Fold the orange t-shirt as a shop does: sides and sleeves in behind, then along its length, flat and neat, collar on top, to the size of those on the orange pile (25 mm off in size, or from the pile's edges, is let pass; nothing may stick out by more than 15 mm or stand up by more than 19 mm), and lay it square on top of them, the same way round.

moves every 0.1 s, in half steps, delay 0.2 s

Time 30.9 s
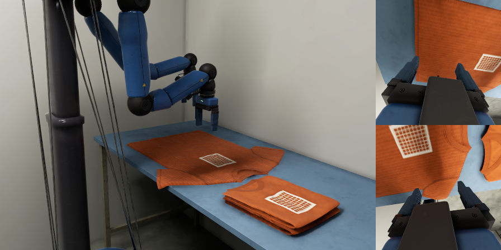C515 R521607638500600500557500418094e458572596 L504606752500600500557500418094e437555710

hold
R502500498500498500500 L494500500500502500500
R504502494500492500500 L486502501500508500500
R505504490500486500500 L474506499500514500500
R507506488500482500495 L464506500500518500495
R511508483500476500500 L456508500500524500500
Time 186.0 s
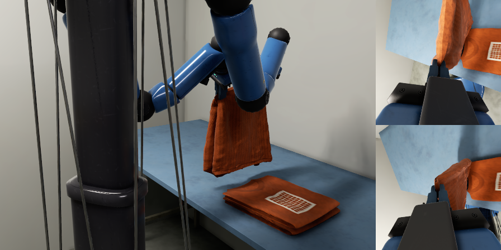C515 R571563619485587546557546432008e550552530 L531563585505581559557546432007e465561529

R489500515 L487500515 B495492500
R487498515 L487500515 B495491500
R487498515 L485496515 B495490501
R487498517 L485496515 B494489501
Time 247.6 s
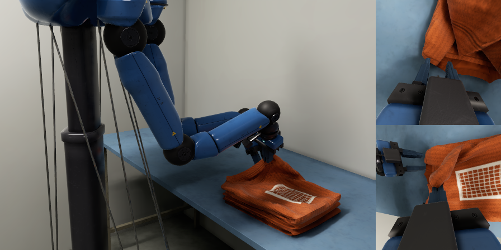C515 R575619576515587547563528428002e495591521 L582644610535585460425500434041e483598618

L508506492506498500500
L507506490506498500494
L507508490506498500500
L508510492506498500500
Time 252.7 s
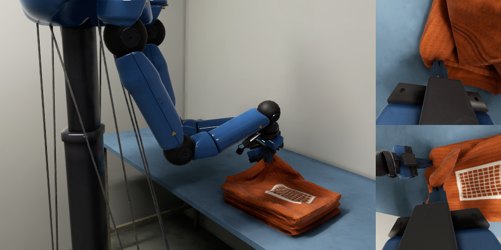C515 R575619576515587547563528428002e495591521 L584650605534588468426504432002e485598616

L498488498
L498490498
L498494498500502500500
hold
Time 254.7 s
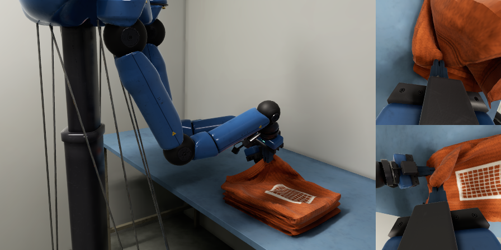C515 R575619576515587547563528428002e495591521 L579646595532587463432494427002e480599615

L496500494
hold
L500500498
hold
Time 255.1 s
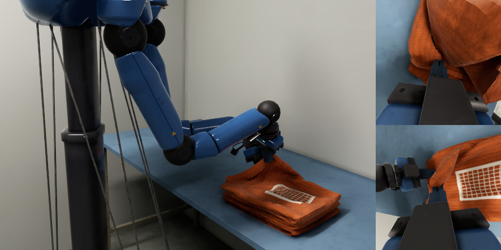C515 R575619576515587547563528428002e495591521 L578646593533587462433493426002e479599614

hold
hold
L500502500500498500500
L500504502500498500505
L500506500
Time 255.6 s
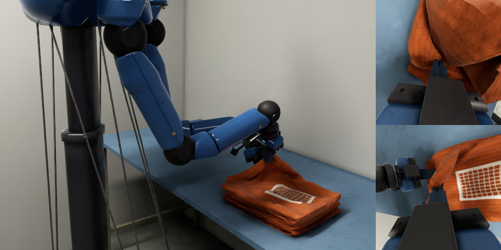C515 R575619576515587547563528428002e495591521 L578647593533587462434493426002e479599614

L498506500500500500522
L494500496498500498500
L492494494498500498520
L490488497496500498500
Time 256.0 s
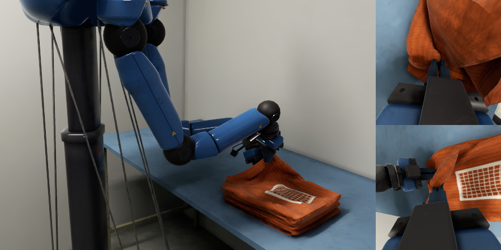C515 R575619576515587547563528428002e495591521 L578648593534586462434493425024e478599614

L488486501496500496500
L488486505496500494500
L488488505496500496500
L488488505496500498500
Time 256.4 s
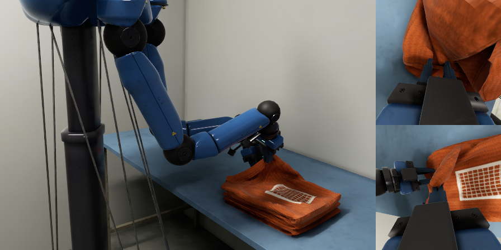C515 R575619576515587547563528428002e495591521 L576645593536584459434493426030e474599614

L490488506496500498503
L490488506498500496500
L488488505498500496504
L490490505
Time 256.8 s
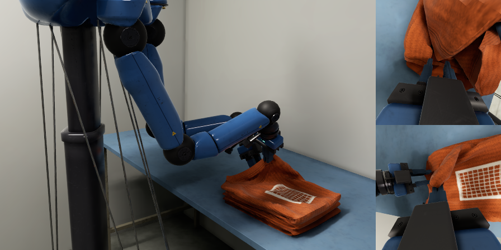C515 R575619576515587547563528428002e495591521 L573642594538582457433492426033e471600614

L492492504498500500500
L494494504498500500500
L494494502498500498500
hold
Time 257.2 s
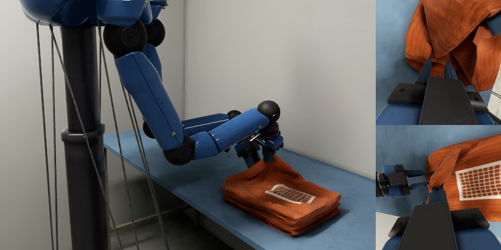C515 R575619576515587547563528428002e495591521 L571640595539581456433491426034e469600614

hold
hold
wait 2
R500498498502500500500 L500500498500502500497
R498496496 L498500496500504498500
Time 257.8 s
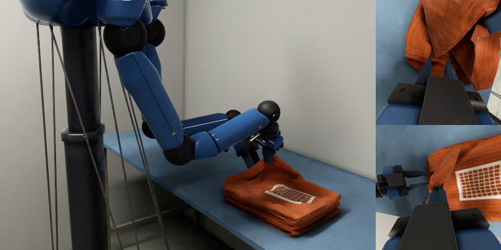C515 R575619576515587547563528428002e495591521 L571640595539581456433492426034e468600614

R498496496502500502500 L494500494500508494500
R498496494 L492502492500510494500
R498494494502500502500 L493502488500510492500
R498494492504500504500 L493502486500512492500
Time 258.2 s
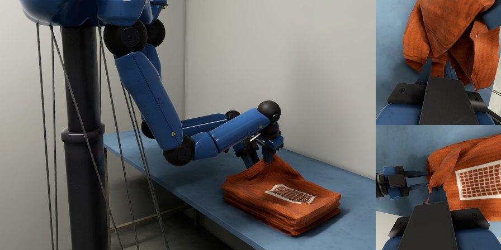C515 R575619575515587548563529428002e495591520 L570640594539579453429494430034e467600614

R498492492 L493502486500514492500
R500492492502500502500 L495504484499514490500
R497492490504500504500 L497504482498514492478
R497490490504500504500 L497504480498514494476
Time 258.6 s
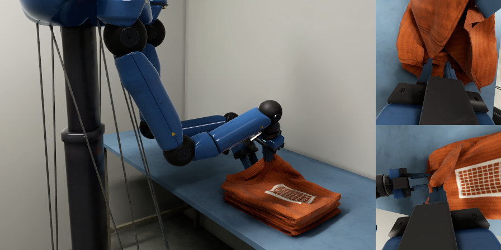C515 R575617573513586550563532429002e495591519 L569641591540576449422499437031e466600614

R499492488504500504500 L501502478496514496500
R499492488504500504500 L503504476496514496495
R499492490504500504500 L503504478496512498500
R500494492 L503504482498510498500
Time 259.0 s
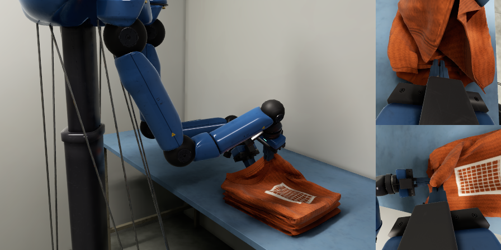C515 R574615571510585552562536430002e496591518 L569642586537574443416500446000e467600614

R498496496502500502500 L503500488498506498500
R498496496 L502500492498504500500
L502500496
L500500498
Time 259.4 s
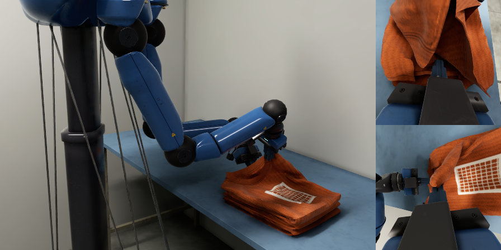C515 R574614569509584554561538431002e496591517 L569643583534572440413500451000e470600614

hold
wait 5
L502498496500502498510
L502494494498504498509
L501492490498506498500
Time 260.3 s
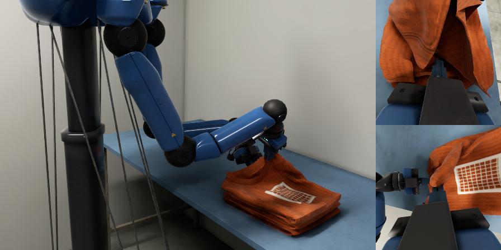C515 R574614569509584554561538431002e496591517 L570643583534572440413500451000e470600614

L503492486498508498514
L507492482496508498500
L509494480496508498511
L509498480498508500500
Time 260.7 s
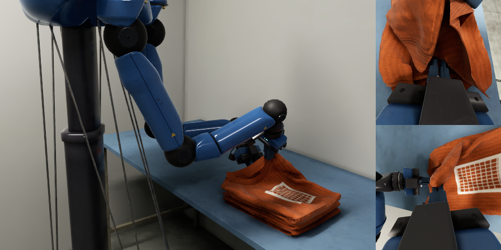C515 R574614569509584554561538431002e496591517 L570641580532571437410500456008e472599614

L511500481500506500515
L513500481500504500500
L513502481500504500521
L513504481500504500500
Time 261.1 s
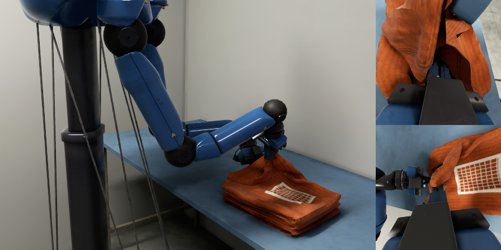C515 R574614569509584554561538431002e496591517 L573641575528570434408500460008e476599614

L513506483500504500500
L509512488502504500500
L506516492
L502518496504500502500
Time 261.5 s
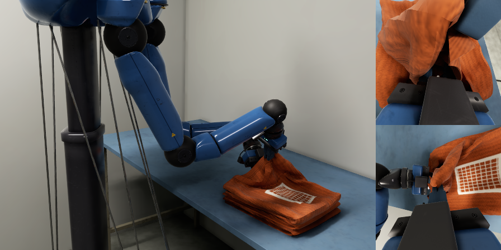C515 R574614569509584554561538430002e496591517 L576642572526570433407500463029e481598614

L502516498
L502514498
L500510498502500500500
hold
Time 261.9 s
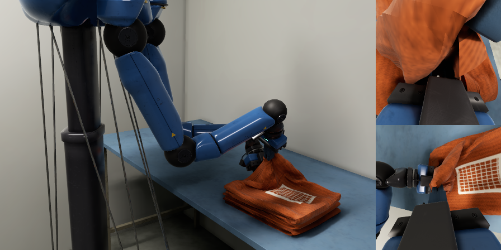C515 R574614569509584554561538430002e496591517 L576646571526571435407500464029e482598613

L500504500
L500504500
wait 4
L498504500500500502497
L498502500500500502494
L498502498
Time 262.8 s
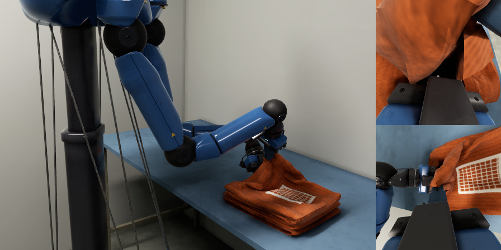C515 R574614569509584554561538430002e496591517 L576646571526572435407501464029e482598613

L496502498500500500493
hold
L498500500500500500496
L496500500
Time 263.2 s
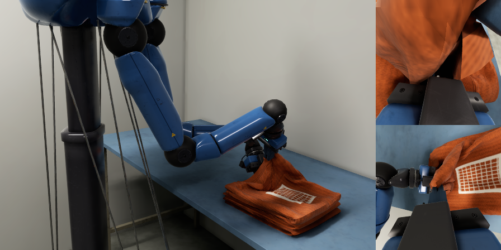C515 R574614569509584554561538430002e496591517 L576647570525572435407500464020e481598613

L496500498502500500497
hold
L498500498500500500497
hold
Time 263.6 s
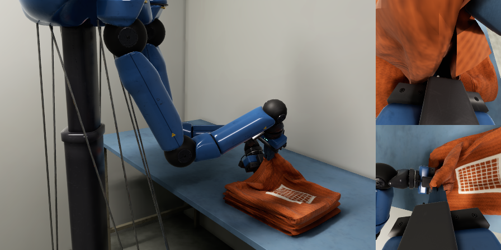C515 R574614569509584554561538431002e496591517 L575646570525572435407500464014e481598613

L496500500500500500497
hold
L498500498500500502497
L498500498
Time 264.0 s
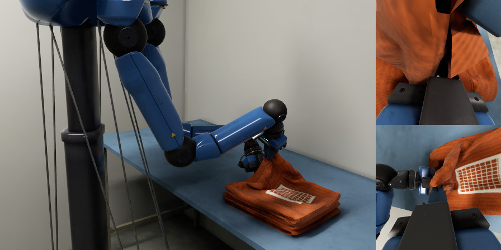C515 R574614569509584554561538431002e496591517 L575646570525572435407500464006e480599613

hold
L496500500
hold
hold
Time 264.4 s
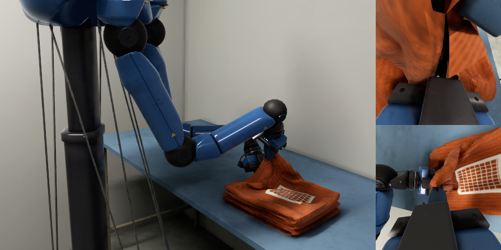C515 R574614569509584554561538431002e496591517 L574646570525572435407499464003e480599613

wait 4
L498498498
L496494498
L494492500500500498500
L496492500
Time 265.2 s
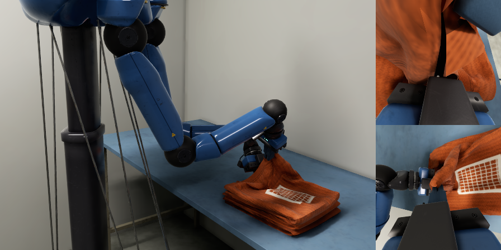C515 R574614569509584554561538431002e496591517 L574646570525572435407499464003e479599613

L498492500
L496494500498500500500
L496494502
L496492502
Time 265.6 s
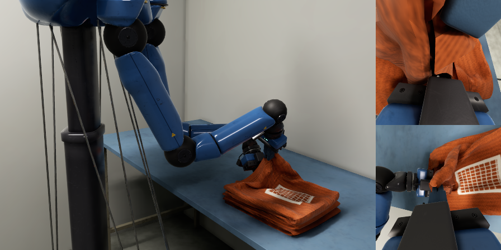C515 R574614569509584554561538431002e496591517 L573644570525572435407500464003e478599613

L496492500
L496494500
L498496500
hold
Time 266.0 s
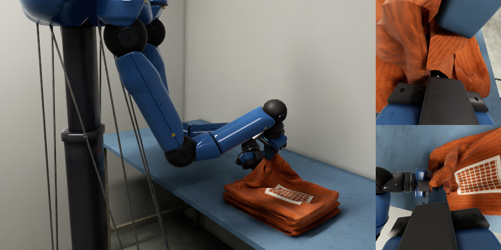C515 R574614569509584554561538431002e496591517 L572643570525571435407500464003e477599613

L500498500498500498500
hold
L498500500500500500500
hold
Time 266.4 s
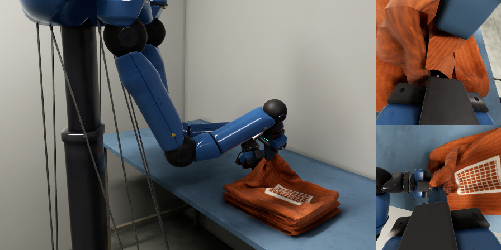C515 R574614569509584554561538431002e496591517 L572643570526571434407500464003e477599613

L500498498
hold
hold
hold
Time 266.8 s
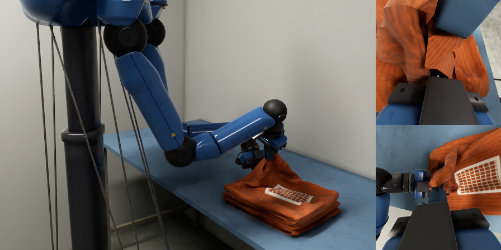C515 R574614569509584554561538431002e496591517 L572643570526571434407500464003e477599613

R498500500 L498498500
R496500498 L496498498
R494500496 L492498494
R494498494 L490496493
R492498492 L488496491498502500500
R490500491 L488498491
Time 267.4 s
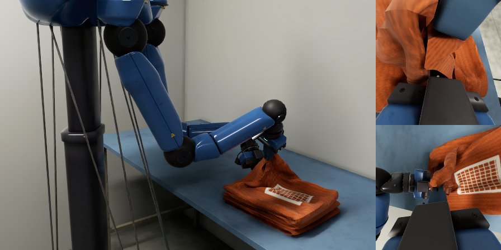C515 R574614569509584554561538431002e495592517 L571642569526571434407500464003e476599613

R490500491 L487498489498500500500
R490500491 L485498489
R489500489 L485500489
R487500489 L487502489
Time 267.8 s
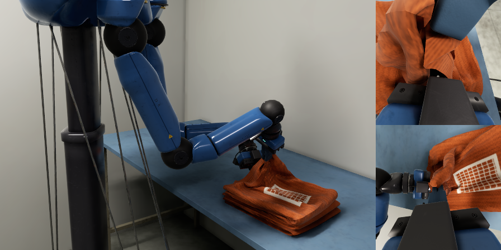C515 R572614567509584554561538430002e493593515 L568642567525570433407500464003e473599613

R490500493 L490502491
R492500494 L492502492
R494500494 L494502492
R496500496 L496500494
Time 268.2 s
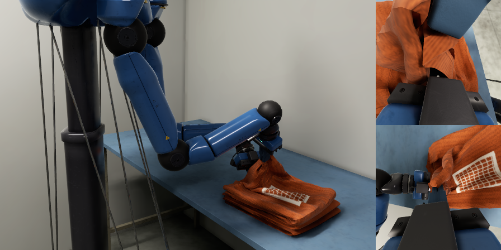C515 R569614565509584554561538430002e491594515 L566642565526570433407500464003e471600613

L498500498
hold
hold
hold
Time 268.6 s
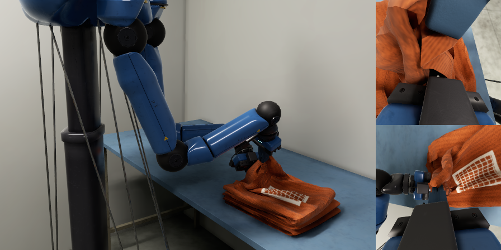C515 R568615564509584554561538431002e491594514 L565643564525570433407500464003e471600613

hold
L500504498
L500508498500500498510
L500510500500500498506
L500508502500500500519
L498496506
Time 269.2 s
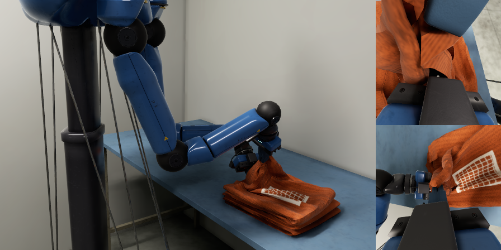C515 R568615564509584554561538431002e491594514 L565644564526570433407500464003e471600613

L497486512
L493482518
L493480524
L491484528
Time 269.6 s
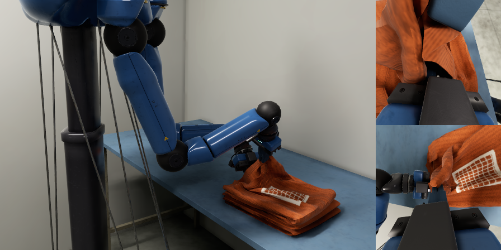C515 R569615564509584554561538431002e491594514 L565642566526570433407500464022e470600614

L489486529
L489490529
L492494530502498500500
L490496531
